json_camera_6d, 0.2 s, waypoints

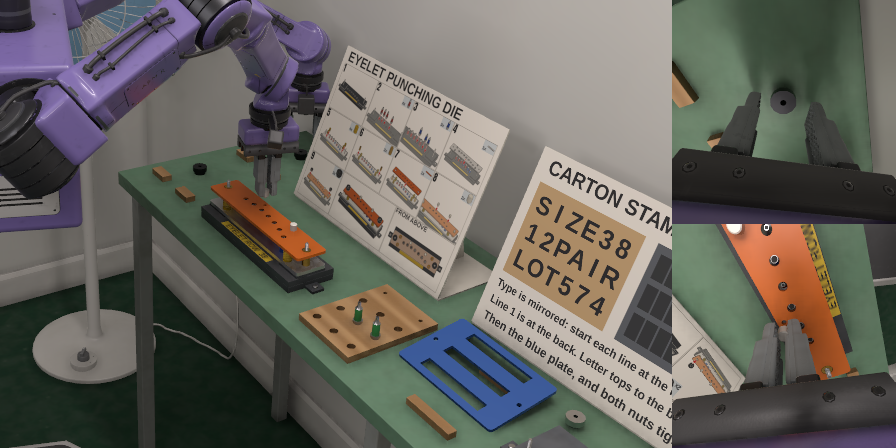R -122 -65 1750, -8 87 49, -93 11 -34, 11. L -70 -169 2062, -7 87 49, 99 2 12, 46. Base. Camera 902, 8 -87 -49
{"right": {"position": [-0.122, -0.065, 1.750], "rotation": [0.349, 0.484, -0.802, -0.934, 0.109, -0.340], "gripper": 0.011}, "left": {"position": [-0.070, -0.169, 2.062], "rotation": [-0.098, -0.493, 0.865, 0.992, 0.017, 0.122], "gripper": 0.046}, "base": [0.000, 0.000, 0.000]}

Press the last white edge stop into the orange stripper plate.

{"right": {"position": [-0.123, -0.054, 1.757], "rotation": [0.349, 0.484, -0.802, -0.934, 0.109, -0.340], "gripper": 0.006}, "left": {"position": [-0.070, -0.169, 2.062], "rotation": [-0.098, -0.493, 0.865, 0.992, 0.017, 0.122], "gripper": 0.046}, "base": [0.000, 0.000, 0.000]}
